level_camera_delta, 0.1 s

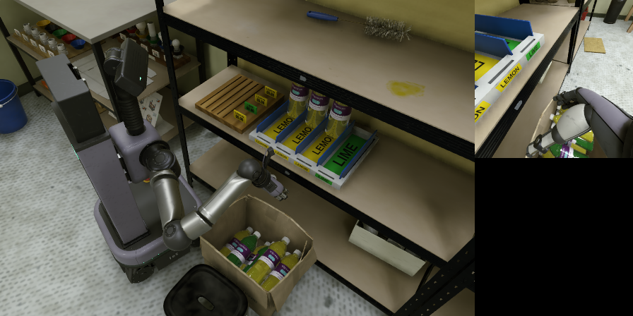R 138 940 738, 16 70 70, 68 44 -59, 81, tips 13 -9 104, 18 87 105, 3 87 106, -11 88 103. Base. Camera 1521, 0 74 67, 100 0 0

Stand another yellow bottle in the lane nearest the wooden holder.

R467556467491489517500t500501500i500501500m500500500 B500500500
